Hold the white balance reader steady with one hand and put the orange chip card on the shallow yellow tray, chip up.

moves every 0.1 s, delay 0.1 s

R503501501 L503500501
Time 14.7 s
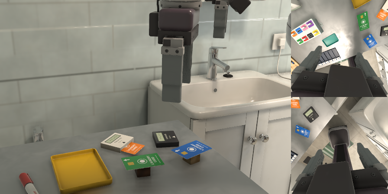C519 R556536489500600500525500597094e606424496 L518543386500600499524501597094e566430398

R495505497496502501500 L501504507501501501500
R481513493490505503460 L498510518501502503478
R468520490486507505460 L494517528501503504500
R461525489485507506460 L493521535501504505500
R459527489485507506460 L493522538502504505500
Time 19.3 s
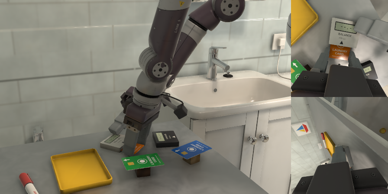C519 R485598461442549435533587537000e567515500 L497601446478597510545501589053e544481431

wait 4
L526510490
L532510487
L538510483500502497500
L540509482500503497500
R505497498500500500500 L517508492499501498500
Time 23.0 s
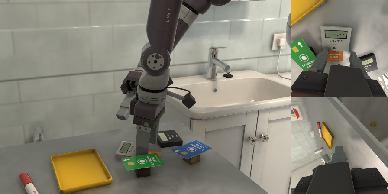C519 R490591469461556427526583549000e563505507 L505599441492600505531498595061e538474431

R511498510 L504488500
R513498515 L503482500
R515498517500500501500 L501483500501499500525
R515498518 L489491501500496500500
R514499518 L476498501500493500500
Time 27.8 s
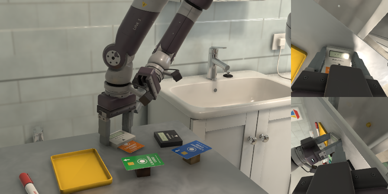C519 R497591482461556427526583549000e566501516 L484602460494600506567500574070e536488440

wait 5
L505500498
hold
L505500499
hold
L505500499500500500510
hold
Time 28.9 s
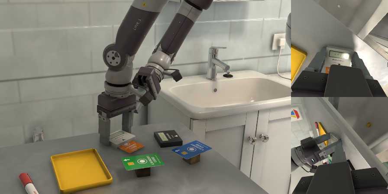C519 R497591482461556427526583549000e566501516 L485602460493600506567500574070e536488440

hold
hold
L504496499
L503487499
L504483498502500501500
L507485497504500503500
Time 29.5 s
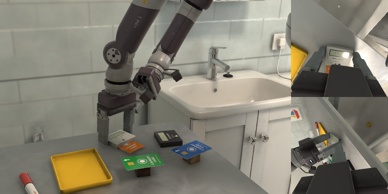C519 R497591482461556427526583549000e566501516 L484599460493600506567500574080e536486439

L509489494505500505500
L512491490505500505500
R501498494 L515494488506500505500
R497498486 L517496487506500505500
R493498478 L519499485506500505500
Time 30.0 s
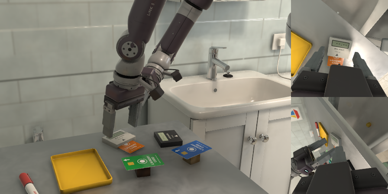C519 R497591482461556427526583549000e566501515 L489593456485598513567500574080e538475435

R490498474 L526505483506501504500
R490497471 L533510481505501503490
R490497470 L532509481505500503500
R491497473 L538515481505500501500
R494497478 L530511485505500503500
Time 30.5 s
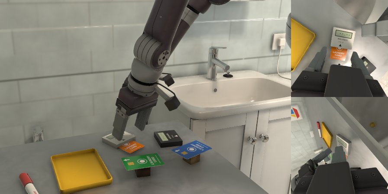C519 R489591467461556427526583550000e563505505 L495591448473593524567500574070e552477424

R498497486 L524509490504500503500
R502497494
L514506497
hold
hold
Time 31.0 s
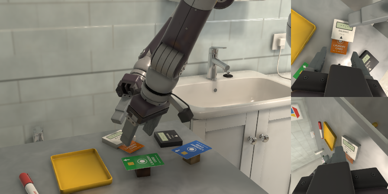C519 R487591462461556427526583550000e562507503 L499593445469591528567500574070e559480421

R505497499
hold
L510503499
hold
hold
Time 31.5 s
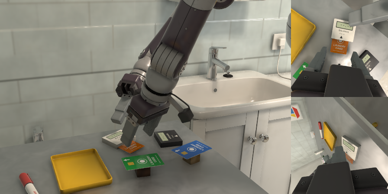C519 R487591462461556427526583550000e562507503 L499593445469591528567500574070e559480421

hold
R506505494500500499500 L509511501
R507513490500501499500 L507518503
R507516490 L507520503
R506512493499500500500 L505516502500500499500
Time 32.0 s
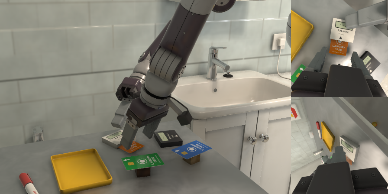C519 R487595460461557428528582550000e563512501 L498597447470591528567499574070e557485422

R506507495 L507512501
R509504497500500499500 L510509500
R512505499 L511506499
R514508499
R515509499
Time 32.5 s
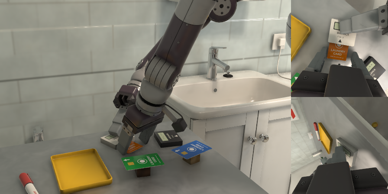C519 R485598458461556427527583550000e562515501 L496600448469591528567500574070e556488423

L514506497500500498475
hold
hold
R516509499 L512505498
hold
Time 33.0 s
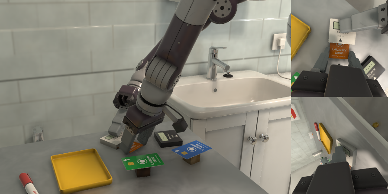C519 R485598458460556427526583549000e563517501 L497600448470591528567499574054e556488423

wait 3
L513505497
L515505495
L517504492
L519504491500501499500
R516508499 L517504493
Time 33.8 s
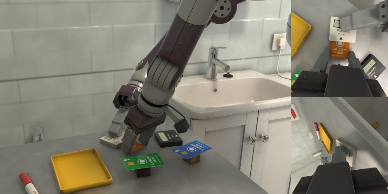C519 R485598458460555427526583549000e562517501 L497600447469591529567499574054e557488422

hold
hold
L516504493
L520503489
L521502487
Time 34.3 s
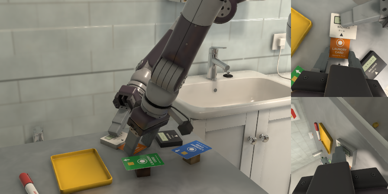C519 R485598458461555427526583549000e562516501 L499600445469590529568500574053e559488420

L522503487
L522505487499499499500
L513500491
R515508500 L515504495
hold
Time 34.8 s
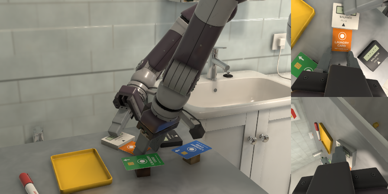C519 R485598458460555427526583549000e563517501 L505600439469591528567500574045e564487417

hold
R512502500500500499500 L506502500
hold
hold
L506500499
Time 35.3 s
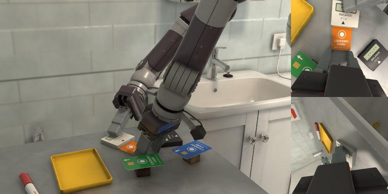C519 R484598458460555427526583549000e563517501 L505601440469591528567500574045e564487417

hold
hold
L505496502
L502491505
L500491506499499499500
L504498506499498497521
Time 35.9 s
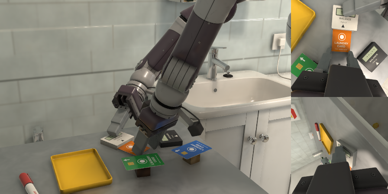C519 R484598458460555427526583549000e562516501 L504598441468591528567500574045e564485418

L504503507498497497500
L503505508498497497500
L504507508498497496500
L506509506498497495500
L510512504498497495500
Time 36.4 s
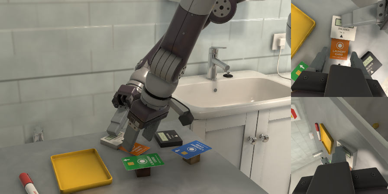C519 R484597458460555427526583549000e562516501 L499597445470592524563500578066e556482423

L514515501498497495500
L518514498498498496500
hold
R517505499
hold
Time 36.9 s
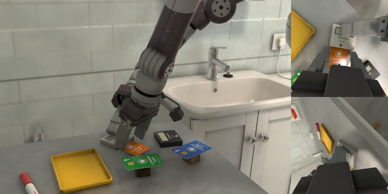C519 R483597458460555427526583549000e562516501 L494598449472594521560500580066e550482427

hold
hold
hold
L529515492
hold
hold
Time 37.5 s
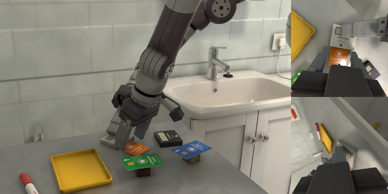C519 R484598458460555427526583549000e562516501 L494598448471593521560500580066e550482426

R517506500 L528514493
R518508500
R518507499
L527514493
R518507499500500497500
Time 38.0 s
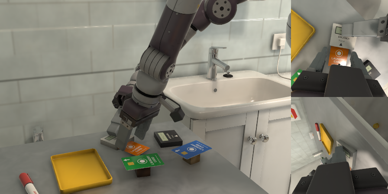C519 R484598458460555427525584549000e563517501 L495598448471593521560500580066e551482426

hold
hold
L527517493
L528520493
L527519493499499496500
L527516493
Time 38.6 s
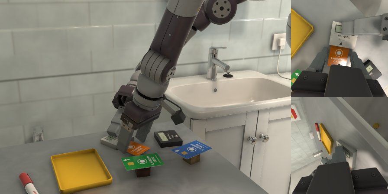C519 R484598458460555427526584548000e563517501 L495600448472594521560500580066e551484426

L526514493
hold
hold
L526513493499500496479
hold
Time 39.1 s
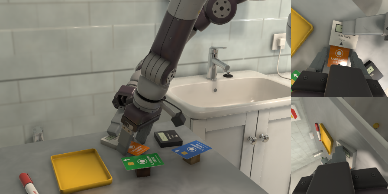C519 R484598458460555427526584548000e563517501 L495601448471594521559500581066e551485426

L527513493
hold
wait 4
L529512492
L530512490
L531512489
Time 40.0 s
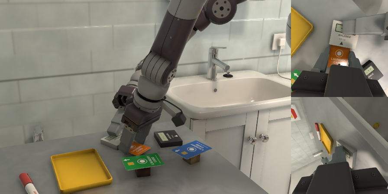C519 R484598458460555427526584548000e563517501 L496601448471594521559500581053e551485426

L532512488499500497500
L532511488
L531510488
L532511489
L531512489500500496500
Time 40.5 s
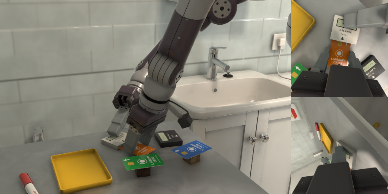C519 R483597458459555427526584548000e563517501 L495597445467592521559502581054e556484424

L544522488
R515507499
R513503499500500498500 L522512495499500496500
hold
hold
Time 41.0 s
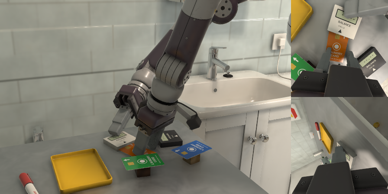C519 R485597458460555426526584548000e563517501 L504601443473594520560500580045e557484423

hold
R511505499
R511504499
R511502499 L512506497
R510499499500500499500 L512502497501500498522
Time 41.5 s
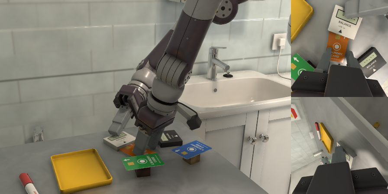C519 R485597458460555426526584548000e563517501 L504601443473594520560501580044e557484423

R510498499 L510499499
L510498500
R515499497 L510503500501501498500
R518501493501500498500 L507507500501502498500
R517501492 L506510499501502498500
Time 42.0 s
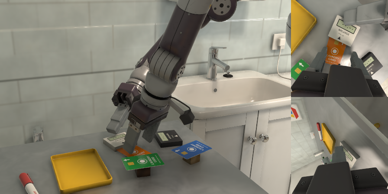C519 R484596457460555427525584549000e562515501 L499598444472593522560500580066e556482423

R516503492 L504508500501502498500
R514502495 L508507499
R513502498500500499500
hold
hold
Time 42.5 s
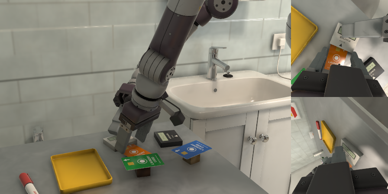C519 R485595455460556427526583549000e563513499 L495598445472593524562499578066e552483423

hold
hold
R512502500
R513503500
R514503500 L519509497
hold
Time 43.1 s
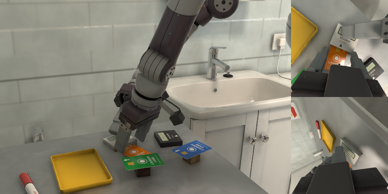C519 R486596455460556427526583549000e563513499 L494598445472593524562499578066e552483423

hold
hold
hold
R512503498 L520509494499503498500
R512504497500500498500 L519509493499507498500
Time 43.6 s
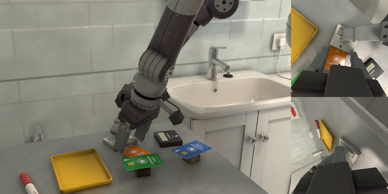C519 R487597455460556427526583549000e563513498 L494598445472593524563499577066e552483423

R512506498 L519508493499508498500
R512507499 L518508493499506498500
R512507500 L516507495499503498500
R513509500
hold
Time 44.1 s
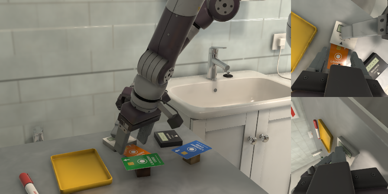C519 R487598454460556427526583549000e563515498 L495598444474593525570500571066e551483422

hold
hold
hold
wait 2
L509503499
L507502499
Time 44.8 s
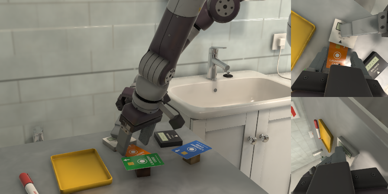C519 R487598454460555427526584548000e563516498 L496599444475594525570500572066e551483422

L507502499
L508502498
R513509500 L509503498
hold
hold
L508507498
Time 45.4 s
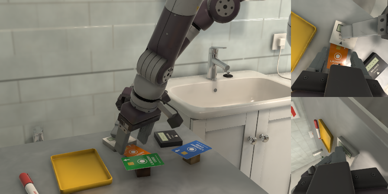C519 R487598454460555427526584548000e563516498 L495598444475594525570500572066e550483422

L508511497
L509510497
L508506498
hold
L510504498
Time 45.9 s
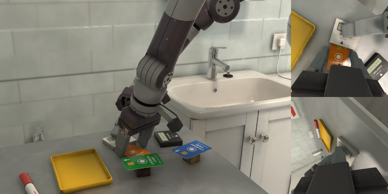C519 R487598454460555427526584548000e563516498 L495601444475594525570500572066e549485422

hold
L510504498500501499479
hold
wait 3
R513508500
L510504499500500499490
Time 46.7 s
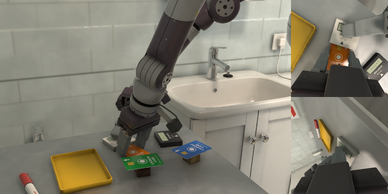C519 R487598454460555427526584548000e563516498 L495601443475594525571500571053e549486422

hold
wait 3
L510504498
L511503497
hold
L512503496
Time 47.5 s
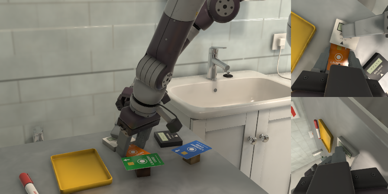C519 R487598454460555427526583548000e563516498 L495601443475594525571500571053e549485422

hold
hold
L512504497500499499500
hold
R513508500501501498500
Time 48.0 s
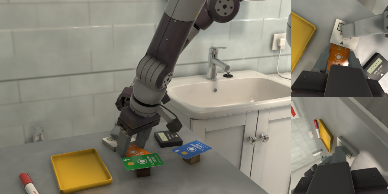C519 R487598454460555427526583549000e563515498 L495601443475593525571500571053e550486422

hold
hold
L513504496
L513504495
L514504494
L515505493
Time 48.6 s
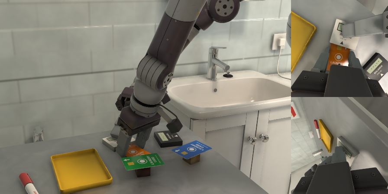C519 R487598454460555427527584548000e563516498 L495601443474593525571500571053e550486421

hold
L515505494
hold
hold
hold
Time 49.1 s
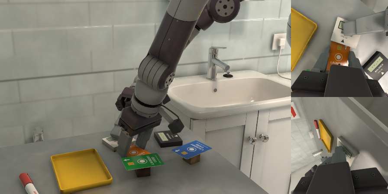C519 R487598454460555427527584548000e563516498 L496601442474593525570500571053e551485421

hold
L513506498
L515507498
L516508498
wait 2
L516506497
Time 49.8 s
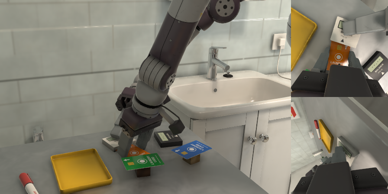C519 R487598454460555427526584548000e564516498 L496601442474593525570500571053e551486421

L517506496
L517506495
L517506495
L515505497500500499500
L513505498
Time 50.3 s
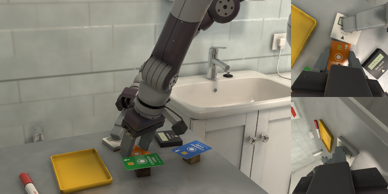C519 R487598454460555427526584548000e564516498 L497601441474593525570501571053e553486420

hold
hold
L512499499
L512493501
L507482503
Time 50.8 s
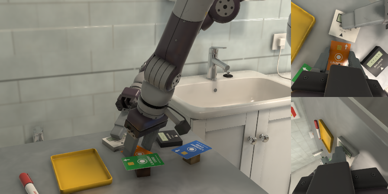C519 R487598454460555427527584548000e564516498 L498600441474593525570500571053e553485420

L512480502
R513508500 L515478500500501498500
L494467501
L505488491499505497500
L500498482498509494500
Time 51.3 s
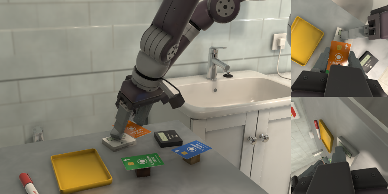C519 R487598454460555427527584548000e564516498 L498586441476594525572500569053e553471420

L471492479499510500500
R513508500 L472498474499510499500
L467499473499510499500
L468502473498510500500e467533486
L468506473498510500500e469540487
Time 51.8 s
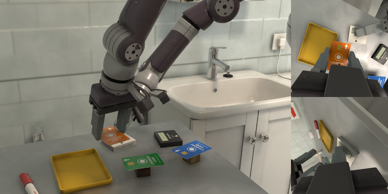C519 R486598454460555427527583548000e563515498 L480584428483595528584500554053e540474411

L468508475499510500500
L475511480499510501500
L485511486498509501500
L494506493499506501500
hold
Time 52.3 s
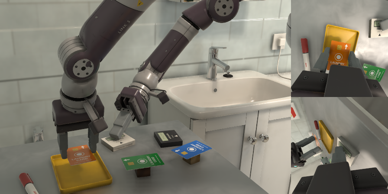C519 R486598454460555427527583549000e563515498 L467590418489596527592499539053e533489405

hold
L504498502
hold
hold
hold
L504498502
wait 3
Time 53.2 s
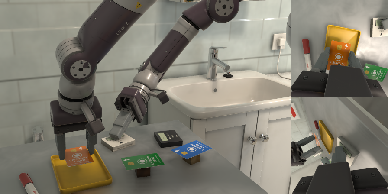C519 R486598454459555427527583548000e563515498 L467590418488595527592500539053e533489405

L507509502501500501500
L509520504
L508522503501500501500
L507516502
L506509501
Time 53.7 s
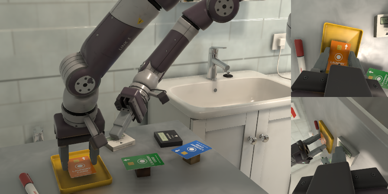C519 R486598454460555427527583549000e563515498 L468597419488595528592500539053e533494405

L505504502
R516508500
hold
L506498501
hold
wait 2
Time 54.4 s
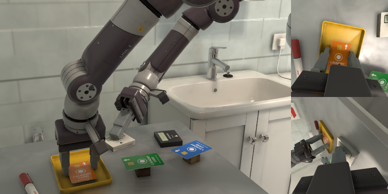C519 R486598454459555427527583548000e563515498 L468600419488595528592500539053e533497405

L505498502501500500510
L505498502501500500509
hold
hold
R516509500
hold
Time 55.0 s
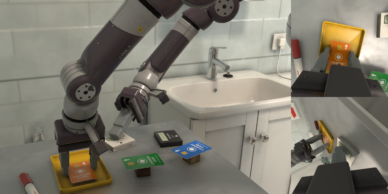C519 R486598454459555427526583548000e563516498 L468600419488595528592500539062e533498405

hold
hold
R515503500 L505493501
R514492501 L505484501
R513477504501500499500 L507470501
